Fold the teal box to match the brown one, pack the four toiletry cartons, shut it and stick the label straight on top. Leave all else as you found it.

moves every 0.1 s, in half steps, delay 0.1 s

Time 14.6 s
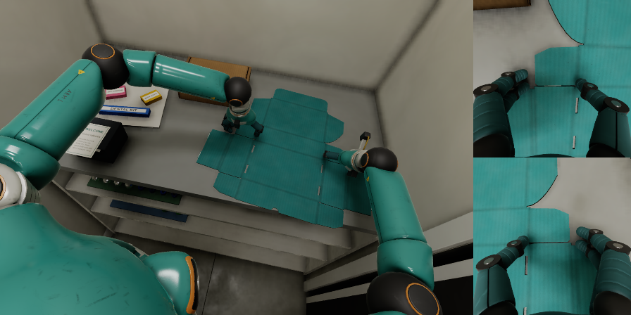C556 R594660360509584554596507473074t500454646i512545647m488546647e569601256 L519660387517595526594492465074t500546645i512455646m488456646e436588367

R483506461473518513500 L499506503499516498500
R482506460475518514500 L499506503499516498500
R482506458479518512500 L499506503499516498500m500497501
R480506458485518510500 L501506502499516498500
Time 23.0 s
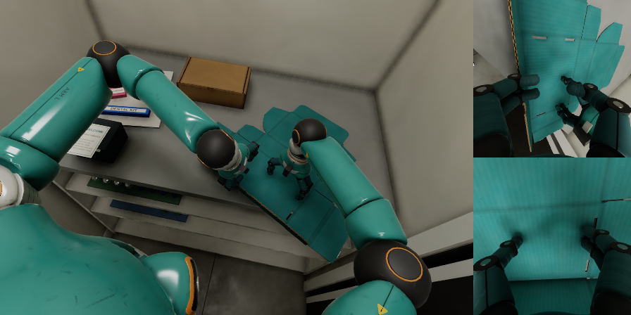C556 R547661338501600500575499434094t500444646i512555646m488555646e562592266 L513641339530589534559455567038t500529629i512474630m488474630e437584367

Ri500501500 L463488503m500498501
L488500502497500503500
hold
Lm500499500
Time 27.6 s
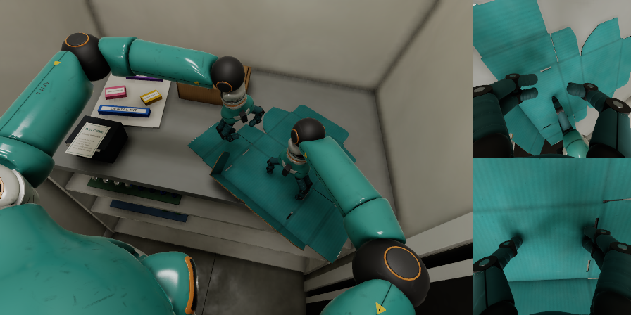C556 R547662339501600500575499434096t500443645i512557647m488557646e561591266 L516638370524596515588472539040t500529629i512472631m488472631e428584368

L504504539498562511500
L506506538498562511500
L507510540499560509500
L509518540499560509500
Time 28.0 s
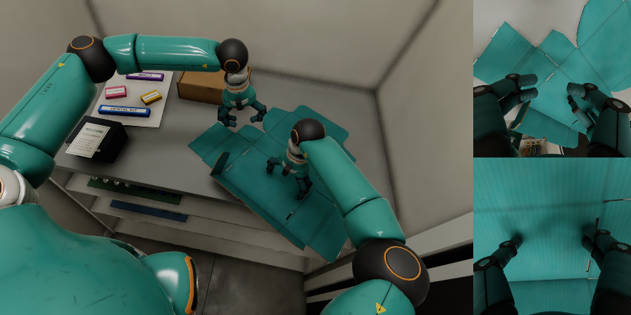C556 R547662339501600500575499434096t500443645i512557647m488557646e561591266 L517638379520598502597481489040t500529629i512472631m488472631e432586368

L509538541500560511500
L512558543500558511500
L516574541501552508500
L516576537500542506500
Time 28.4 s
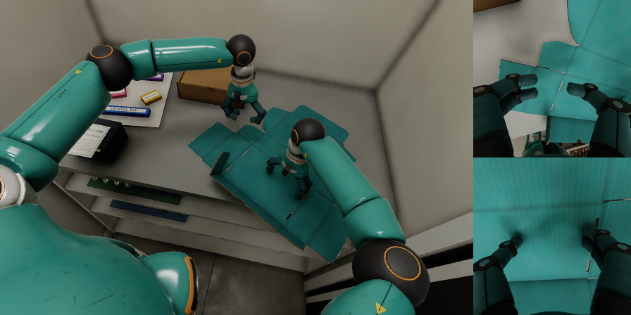C556 R547662339501600500575499434096t500443645i512557647m488557646e561591266 L518646386513599495587487452040t500529629i512472631m488472631e440590366

L512556525500526504500
L508528514501512502500
L505510507
L501506504
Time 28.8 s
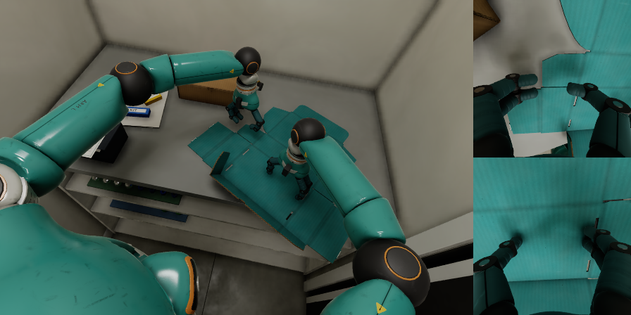C556 R547662339501600500575499434096t500443645i512557647m488557646e561591266 L520657391508599493575489435040t500529629i512472631m488472631e449595362

L501504504
hold
L503506503
L504524505
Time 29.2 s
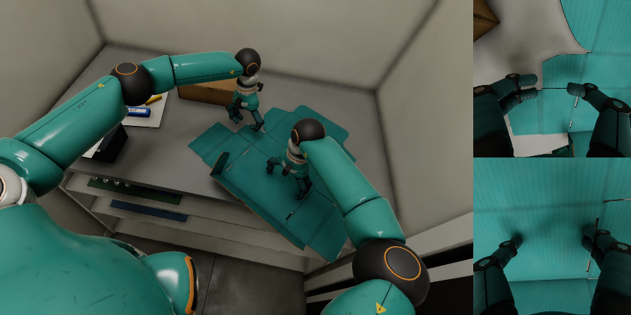C556 R547662339501600500575499434096t500443645i512557647m488557646e561591266 L520658391508599493575489434040t500529629i512472631m488472631e448596362

L502540506
L502530506
L501512504
hold
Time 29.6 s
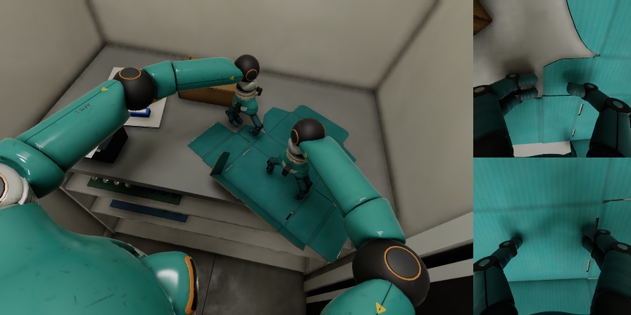C556 R547662339501600500575499434096t500443645i512557647m488557646e561591266 L520663392508599493575489434040t500529629i512472631m488472631e449598362

hold
L503504503
L503508503
L503512503
L501514504
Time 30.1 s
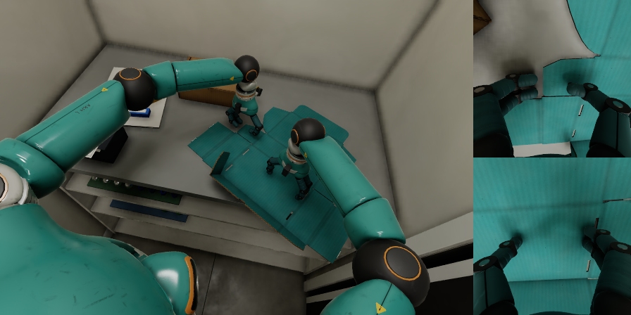C556 R547662339501600500575499434096t500443645i512557647m488557646e561591266 L520664392508599493575489434040t500529629i512472631m488472631e449598362

L503514503
L503512503
L503512501
L501502502
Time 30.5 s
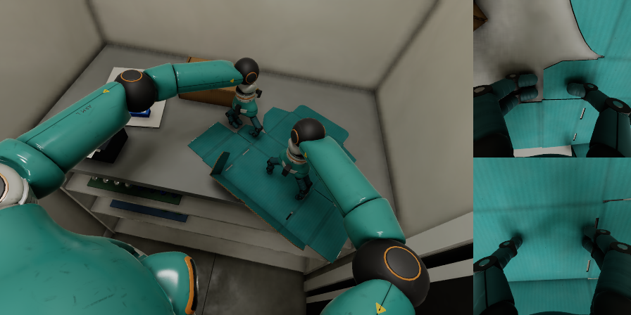C556 R547662339501600500575499434096t500443645i512557647m488557646e561591266 L520665392508599493575489434040t500529629i512472630m488472630e450599361

hold
L503502503
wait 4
L501504504
L503506503
L506506500
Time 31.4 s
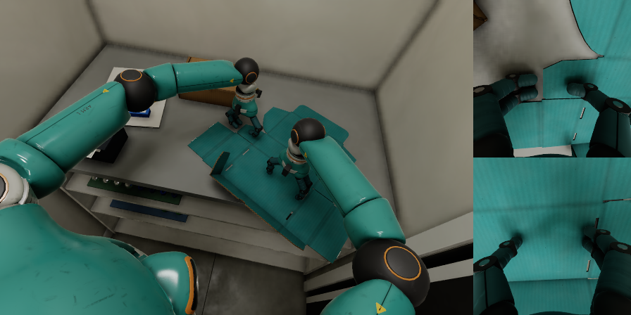C556 R547662339501600500575499434096t500443645i512557647m488557646e561591266 L520665392508599493575489434040t500529629i512472630m488472631e449599361

L511504494
L512504493
L511504496
L511504496
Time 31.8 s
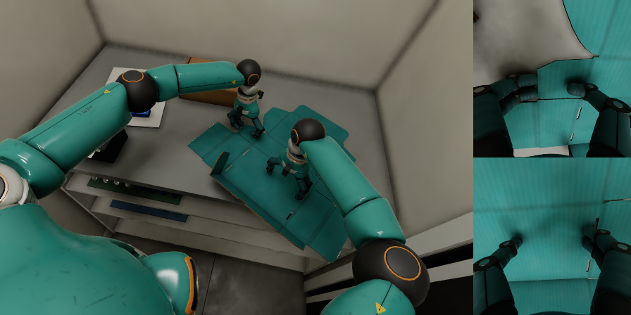C556 R547662339501600500575499434096t500443645i512557647m488557646e561591266 L521665390508599493575489434040t500529629i512472630m488472631e450599361

L511504494
L512504493
L501504504i500502500
Lm500503499
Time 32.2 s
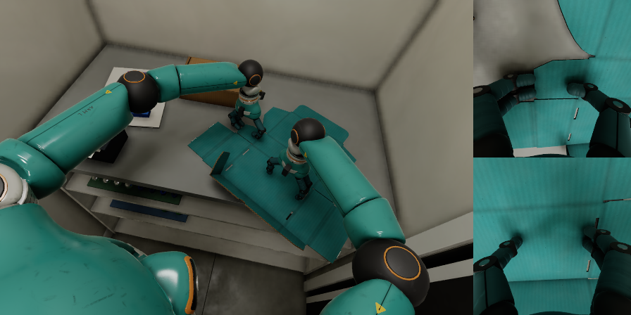C556 R547662339501600500575499434096t500444645i512557647m488557646e561591266 L522665389508599494575490435043t500529629i512469631m488469631e451599360

Li500503499m500503499
Li500502500
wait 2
Rt500505501m500495501 L506500500m500501500
L507494497
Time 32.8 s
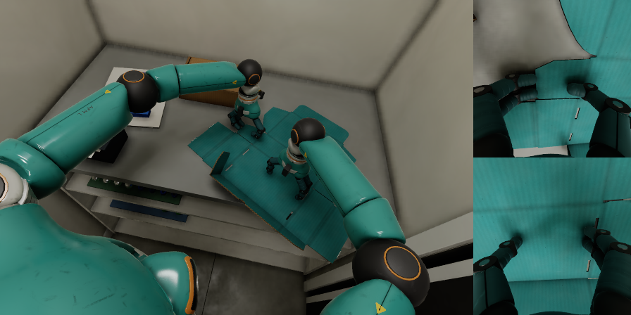C556 R547662339501600500575499434096t500444645i512557647m488557646e561591266 L522665390508599493575489434041t500530629i512471631m488472630e451599361

L507488497i500502499m500502500
L507484497
L509482496
L509480496i500504498
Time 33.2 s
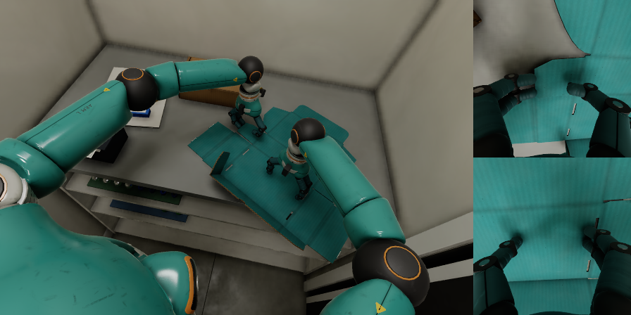C556 R547662339501600500575499434096t500444645i512557647m488557646e561591266 L522662389508599493575490434042t500530629i512470631m488470631e451598361

L511480494m500504499
L512480493
L516480492i500505499m500505499
L517482489i500505499
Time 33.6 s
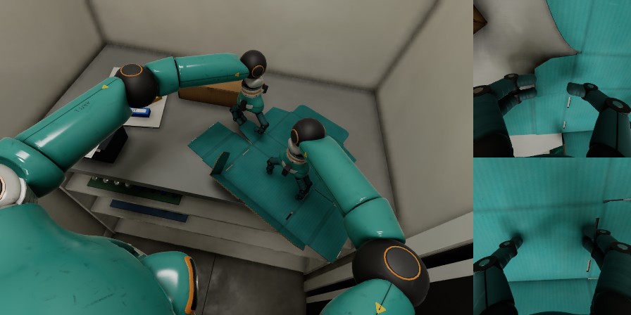C556 R547662339501600500575499434096t500444645i512557647m488557646e561591266 L523657388508599493575490435042t500530629i512471631m488470631e451595361

L519484488m500505499
L520486486
L522488485i500505499m500505499
L522490485i500505499m500505499
